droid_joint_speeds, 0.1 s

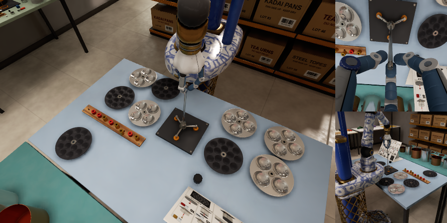R joints -20 10 6 113 -1 58 -39, 407 164 1077, 0 0 -100, 42 91 0, 10, tips 0 -15 147, 8 9 145, -11 6 147. Torso joints 585. Base. Camera 783 338 1515, -48 -33 -82, -53 85 -3

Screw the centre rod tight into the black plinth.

[0.26, 0.02, 0.21, -0.01, 0.05, 0.01, -2.10, 0.93, 0.000, 0.000, 0.000, 0.000, 0.000, 0.000, 0.000, 0.000, 0.000, 0.000, 0.000, 0.000, 0.00]
